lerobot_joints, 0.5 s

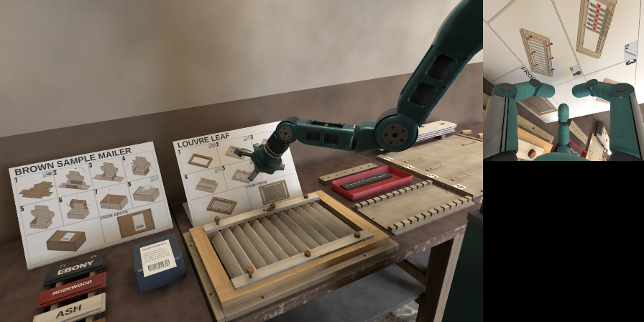R joints -52 17 77 0 -56 87, 485 361 949, 81 -1 -59, 37 -76 53, 31, tips 0 -24 136, 21 12 136, -20 12 137. Torso joints 824. Base. Camera -435 578 1369, 91 -15 -38, -19 -98 -8
{"j1.pos": -51.7, "j2.pos": 16.6, "j3.pos": 76.9, "j4.pos": 0.1, "j5.pos": -55.8, "j6.pos": 87.4, "grip.pos": 21, "thumb_x.pos": 0.0, "thumb_y.pos": -23.8, "thumb_z.pos": 136.2, "index_x.pos": 20.6, "index_y.pos": 11.9, "index_z.pos": 136.2, "middle_x.pos": -20.3, "middle_y.pos": 11.7, "middle_z.pos": 136.6, "t1.pos": 823.7, "forward.pos": 0.0, "left.pos": 0.0, "turn_left.pos": 0.0}

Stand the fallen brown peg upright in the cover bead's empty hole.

{"j1.pos": -50.2, "j2.pos": 15.7, "j3.pos": 78.2, "j4.pos": 5.6, "j5.pos": -55.1, "j6.pos": 141.5, "grip.pos": 21, "thumb_x.pos": 0.0, "thumb_y.pos": -24.2, "thumb_z.pos": 137.0, "index_x.pos": 20.3, "index_y.pos": 12.3, "index_z.pos": 136.3, "middle_x.pos": -21.3, "middle_y.pos": 12.1, "middle_z.pos": 136.6, "t1.pos": 823.7, "forward.pos": 0.0, "left.pos": 0.0, "turn_left.pos": 0.0}
